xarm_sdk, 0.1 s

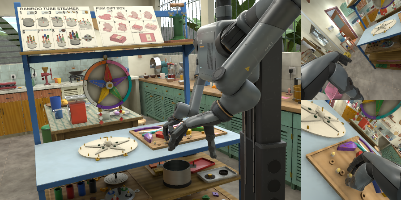R 231 -433 850, 0 0 -100, 48 -88 0, 20, tips 16 29 123, 25 65 125, 6 65 124, -13 40 67. L 300 368 1083, 18 -10 -98, -86 47 -20, 96, tips 17 13 122, 29 -106 123, 6 -107 125, -18 -107 121. Base. Camera 504 1133 1381, -11 -98 -18, -99 12 -7
right.set_servo_cartesian([230.7, -433.0, 850.4, -180.0, 0.1, 28.4])
right.set_gripper_position(173)
right.move_thumb(16.2, 28.8, 123.0)
right.move_index(25.1, 64.9, 124.6)
right.move_middle(5.6, 64.9, 124.4)
right.move_ring(-13.1, 40.4, 66.6)
left.set_servo_cartesian([300.2, 367.7, 1083.0, -168.4, -0.1, -118.8])
left.set_gripper_position(850)
left.move_thumb(16.9, 12.6, 122.0)
left.move_index(29.1, -106.0, 123.5)
left.move_middle(5.6, -106.9, 124.6)
left.move_ring(-18.0, -107.0, 121.0)
base.move(0.0, 0.0, 0.0)

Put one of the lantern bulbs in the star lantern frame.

right.set_servo_cartesian([230.7, -433.0, 844.4, -180.0, 0.0, 28.5])
right.set_gripper_position(176)
right.move_thumb(16.3, 28.7, 123.1)
right.move_index(24.9, 64.7, 124.5)
right.move_middle(5.6, 65.0, 124.7)
right.move_ring(-13.1, 40.0, 66.5)
